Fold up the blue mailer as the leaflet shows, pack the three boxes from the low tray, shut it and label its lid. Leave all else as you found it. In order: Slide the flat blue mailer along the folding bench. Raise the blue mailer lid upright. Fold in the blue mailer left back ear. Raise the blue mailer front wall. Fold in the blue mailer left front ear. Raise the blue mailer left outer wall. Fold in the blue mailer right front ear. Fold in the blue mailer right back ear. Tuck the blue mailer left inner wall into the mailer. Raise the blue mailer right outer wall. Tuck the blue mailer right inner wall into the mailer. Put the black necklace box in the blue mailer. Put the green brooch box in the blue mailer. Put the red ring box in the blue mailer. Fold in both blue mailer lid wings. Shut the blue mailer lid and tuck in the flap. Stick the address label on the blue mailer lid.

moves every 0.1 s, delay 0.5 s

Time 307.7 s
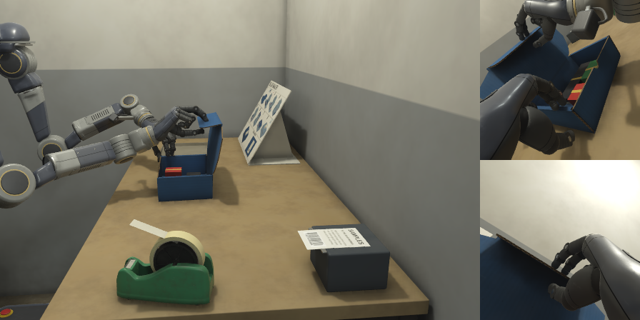C516 R472556549594527521527404506028t515527624i525570625m503570625r490542559l478540553e367578477 L438586582532590472433543561040t515481625i523426626m507425625r490460566l478461559e341585593

R504508502496500518500i500493501m500488500l501500502
R504507502496499516500i501495501m499488500
R500504501497499512500m499489500
R488493498498500507500m499492500
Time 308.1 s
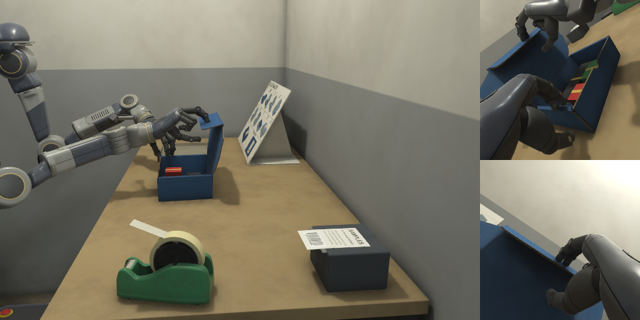C516 R472560548587546519545411509046t515521624i523582624m507583624r490540564l478539557e364579479 L438586582532590472433543561040t515481625i523426626m506425625r490460566l478461559e341585593

R481479494i501499500 L499503501501499503500
R489467487 L500492503501498504500
R497461480500501501500m499500500 L503482505499497506500m500507499
R494465473499502505500m499502501e515487487 L506480508496494509500m501500500
